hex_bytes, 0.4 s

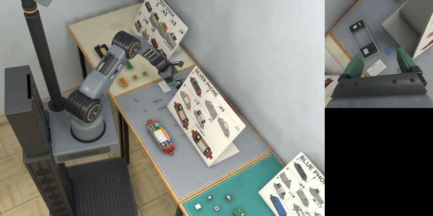R 149 1449 1307, 59 80 -3, -4 -1 -100, 85. Base. Camera 1560, 5 80 60, 100 -6 0

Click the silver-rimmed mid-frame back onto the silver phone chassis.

97B5A3B9F9BA81B5B4191800800800
